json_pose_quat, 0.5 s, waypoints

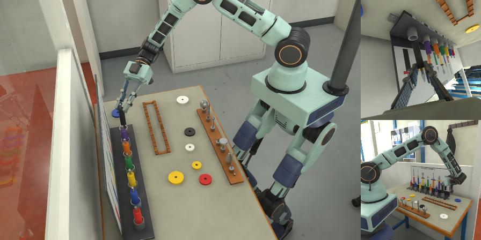R 557 -322 148, 77 47 -43, -53 84 -3, 20. Base. Camera 891 630 946, -39 -63 -67, -83 56 -4
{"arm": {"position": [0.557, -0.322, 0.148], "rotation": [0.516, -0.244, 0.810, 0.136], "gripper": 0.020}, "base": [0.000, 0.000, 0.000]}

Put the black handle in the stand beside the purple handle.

{"arm": {"position": [0.560, -0.325, 0.138], "rotation": [0.519, -0.218, 0.814, 0.143], "gripper": 0.000}}
